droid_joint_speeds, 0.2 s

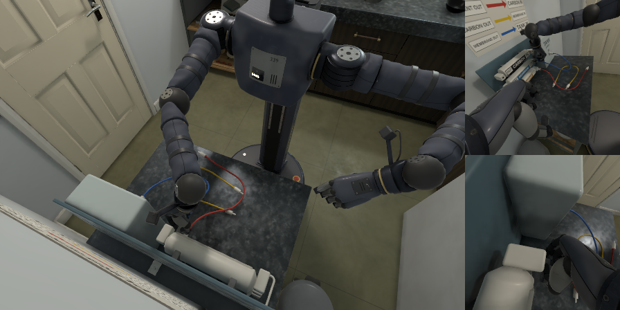R joints 79 -5 -76 47 52 -97 154, 671 17 122, 34 35 -87, -11 -91 -41, 0, tips 11 40 104, 18 62 108, 7 45 63, -10 42 56, -22 42 51. L joints 86 97 -83 116 130 -62 -24, 376 327 231, -20 -36 -91, -76 64 -9, 20, tips 17 -22 107, 17 -71 107, 7 -44 74, -10 -40 66, -21 -39 60. Torso joints 717. Base. Camera 761 283 855, -46 -32 -83, -52 85 -4

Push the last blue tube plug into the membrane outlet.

[-0.07, 0.24, -0.03, 0.49, -0.04, 0.00, 0.02, 1.00, -0.003, 0.001, 0.005, 0.000, -0.003, -0.005, 0.000, 0.000, 0.000, 0.000, 0.000, 0.000, 0.000, 0.000, 0.000, 0.00, 0.01, 0.00, 0.02, 0.00, 0.00, 0.01, 0.79, 0.000, 0.000, 0.000, 0.000, 0.000, 0.000, 0.000, 0.000, 0.000, 0.000, 0.000, 0.000, 0.000, 0.000, 0.000, 0.000, 0.000, 0.000, 0.00]
